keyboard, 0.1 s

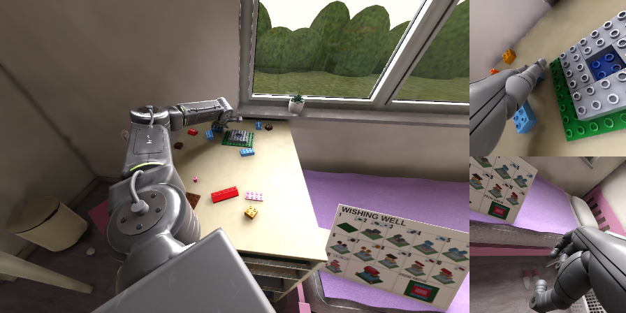R 571 413 -256, 0 100 0, 73 0 68, 22, tips 14 15 90, 13 63 92, 5 37 62, -8 34 55, -18 33 50. L -69 463 678, -9 99 -14, 17 -12 -98, 25, tips 48 -87 62, 22 -120 82, 3 -129 85, -15 -122 82, -34 -104 71. Base. Head 55 41. Camera 1299, 0 66 75, 100 0 0

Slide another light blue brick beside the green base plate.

L> r4 x2 thumb 1 0 0
